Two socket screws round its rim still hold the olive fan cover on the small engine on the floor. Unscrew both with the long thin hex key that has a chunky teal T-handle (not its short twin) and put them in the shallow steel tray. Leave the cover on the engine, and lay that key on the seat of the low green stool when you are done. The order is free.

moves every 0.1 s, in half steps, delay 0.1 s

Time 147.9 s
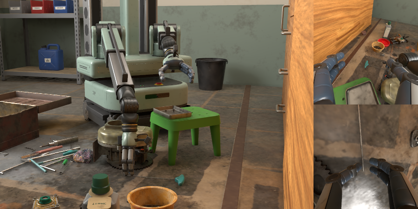C512 R473641590501597475485475404017t500482645i512516647m488516647e467573628 L520559633511547413401500487100t500559646i512442647m488442647e512527711

R501506502t500501500i500498500m500497499
R501512502t500508497i500493498m500492497
R501518504t500503499i500497499m500496499
R501518504t500509497i500493498m500493498
R501514504t500499501i500499500m500500501
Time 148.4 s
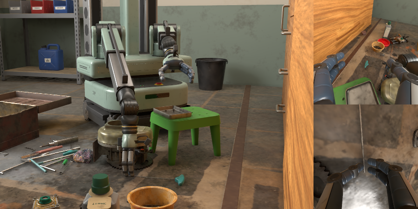C512 R474644591501597475485475404006t500488643i512511645m488511645e467575629 L520559633511547413401500487100t500559646i512442647m488442647e512527711

R501508502t500497502i500503501m500504501
hold
hold
R500500500
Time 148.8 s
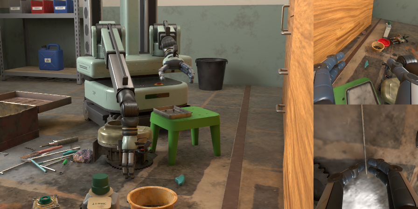C512 R474645591501597475485475404010t500487644i512514646m488514646e467576629 L520559633511547413401500487100t500559646i512442647m488442647e512527711

Rt500497501
hold
Rt500496502
Rt500502501i500496500m500496500 Lt500489500i500512500m500511500
Rt500503501
R500502500t500504500i500496500m500496500 Lt500490500i500510500m500510500
Rt500504500i500496500m500496500 Lt500495500
